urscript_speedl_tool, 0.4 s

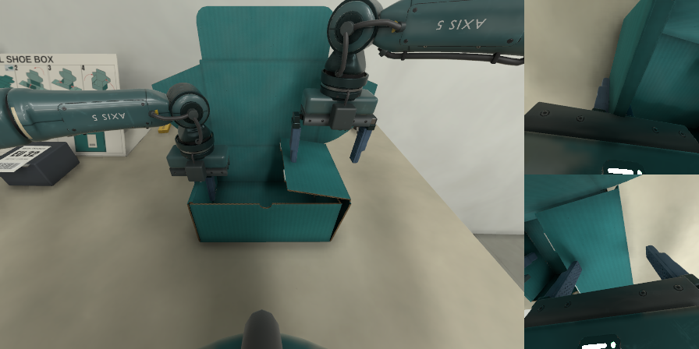R 122 233 350, -2 100 1, 100 2 1, 110. L -124 343 352, 0 100 1, 100 0 1, 9. Base. Head 0 39. Camera 383, 0 63 78, 100 0 0

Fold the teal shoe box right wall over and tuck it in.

speedl(in_tool([-0.001, -0.007, 0.077, -0.02, 0.00, 0.01]), a=5) # right
rq_move(0) # right
speedl(in_tool([0.000, 0.000, 0.000, 0.00, 0.00, 0.00]), a=5) # left
rq_move(255) # left
set_base([0.000, 0.000, 0.000])
set_head([0.00, 0.00])
